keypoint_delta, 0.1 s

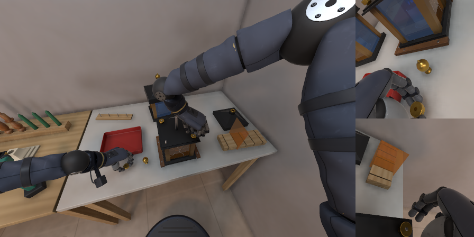R 66 388 313, 0 100 0, 98 0 -19, 34, tips 15 22 124, 23 71 125, 6 71 126, -10 40 66, -21 39 60. L -243 557 244, 1 100 0, -63 1 -78, 20, tips 16 -29 124, 24 -63 126, 6 -65 125, -10 -42 57, -22 -41 52. Base. Head 0 45. Camera 589, 0 71 71, 100 0 0

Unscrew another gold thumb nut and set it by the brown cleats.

R500500500495499500504499499t500500500i500500500m500500500r500500500l501500499 L499500499511500513491500489t500492498i499504498m500504498r500500501l501500501 E500500
